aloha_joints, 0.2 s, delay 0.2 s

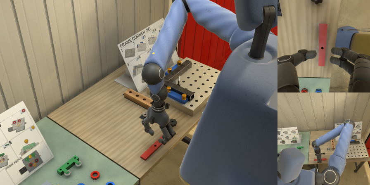R joints 91 27 -118 136 -69 -19 15, 444 -93 70, -1 0 -100, -100 0 1, 39, tips 0 -32 159, 15 29 159, -15 29 159. Torso joints 823. Base. Camera -215 821 1238, 50 -60 -63, -76 -64 0
[1.592, 0.474, -2.068, 2.371, -1.207, -0.324, 0.260, 0.26, 0.000, -0.032, 0.159, 0.015, 0.029, 0.159, -0.015, 0.029, 0.159, 0.823, 0.000, 0.000, 0.000]

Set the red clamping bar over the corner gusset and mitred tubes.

[1.556, 0.473, -2.080, 2.348, -1.197, -0.366, 0.239, 0.29, 0.000, -0.034, 0.159, 0.015, 0.032, 0.161, -0.015, 0.033, 0.161, 0.824, 0.000, 0.000, 0.001]
